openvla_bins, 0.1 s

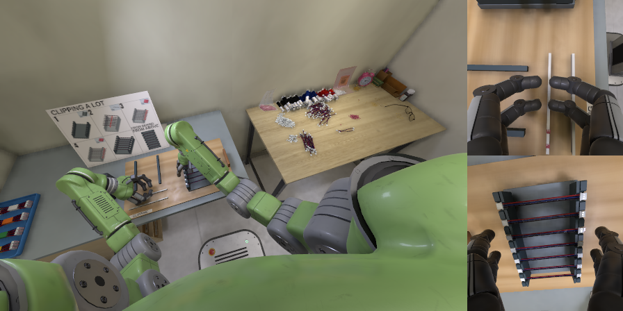R -182 60 743, 1 53 85, -97 20 -12, 126, tips 18 -79 144, 18 79 144, -18 78 144, -18 -79 144. L -382 159 709, 45 29 84, 33 83 -46, 9, tips 18 12 131, 18 -12 131, -18 -12 131, -18 12 131. Base. Camera 730, 0 -53 -85

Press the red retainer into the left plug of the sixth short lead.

129 129 130 128 128 128 255 128 128 128 128 128 128 128 128 128 128 128 128 118 134 127 125 128 129 18 128 128 128 128 128 128 128 128 128 128 128 128 128 128 128
